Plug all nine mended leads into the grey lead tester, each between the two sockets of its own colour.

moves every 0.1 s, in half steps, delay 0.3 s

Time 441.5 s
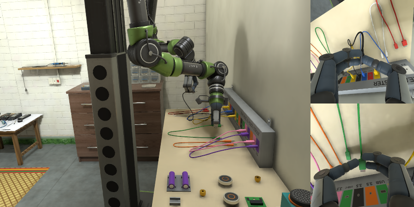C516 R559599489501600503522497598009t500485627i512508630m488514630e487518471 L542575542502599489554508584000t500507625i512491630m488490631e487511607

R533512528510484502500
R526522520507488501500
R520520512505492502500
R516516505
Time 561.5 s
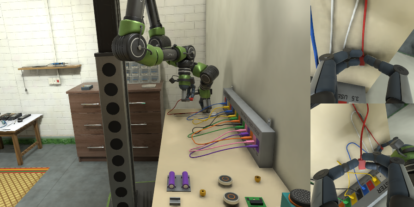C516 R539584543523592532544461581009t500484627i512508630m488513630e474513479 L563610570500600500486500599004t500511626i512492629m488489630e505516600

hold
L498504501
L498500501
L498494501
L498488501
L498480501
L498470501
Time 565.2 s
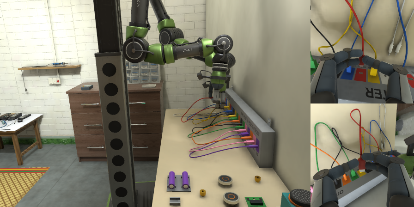C516 R558573502494588547516454587009t500484627i512507630m488513630e478517503 L572594530494600493510508599002t500509625i512492630m488488631e520507578

hold
L503502501
hold
hold
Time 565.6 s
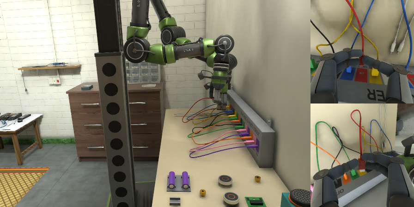C516 R559573501494588547516454588009t500484627i512507630m488513630e480517503 L574595529494600493510508599002t500509625i512492630m488488631e522506576

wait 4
R497500504 L497498504
hold
hold
hold
R499498503 L506498503502500499500
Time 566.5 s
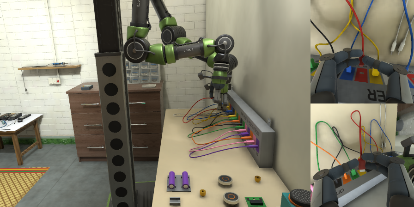C516 R559573501494588547516454588009t500484627i512507630m488513630e480517503 L574595529494600493510508599002t500509625i512492630m488488631e523505576

L516498505
L522498504
L524498503
L520498503
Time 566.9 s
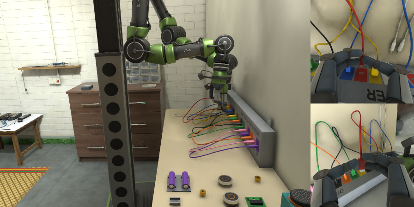C516 R559573502494588547516454588009t500484627i512507630m488513630e480517503 L575595530494600493510508599002t500509625i512492630m488488631e523505576

L519498501
L513498502
L508498503
hold
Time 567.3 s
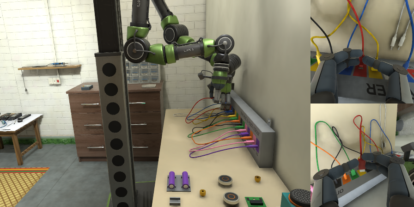C516 R559573502494588547516454588009t500484627i512507630m488513630e480517503 L579595530494600494510507599002t500509625i512492630m488488631e526503574

L503498501
hold
hold
hold
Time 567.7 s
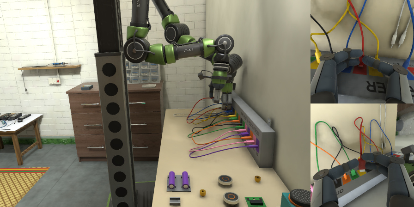C516 R559573502494588547516454588009t500484627i512507630m488513630e480517503 L580595530494600494510507599002t500509625i512492630m488488631e527502573

L498498501
L497498499
hold
L502498499
L506498499
L511498499
L511498499
